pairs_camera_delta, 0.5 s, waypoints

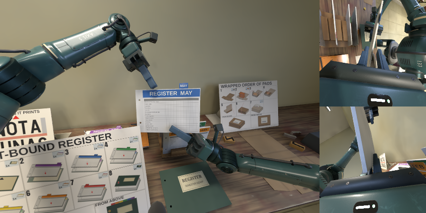R 47 77 369, -86 -51 2, 10 -13 99, 5. L -24 -74 357, 52 86 5, -10 12 -99, 24. Base. Camera 495, 0 -84 -54

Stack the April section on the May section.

R: position x=-7 y=-21 z=+9 rotation rx=-14.2 ry=-1.5 rz=+1.5 grip=-5 | L: position x=+10 y=-22 z=-5 rotation rx=+3.0 ry=-1.7 rz=-1.0 | base forward=+0 left=+0 turn_left=+0.0
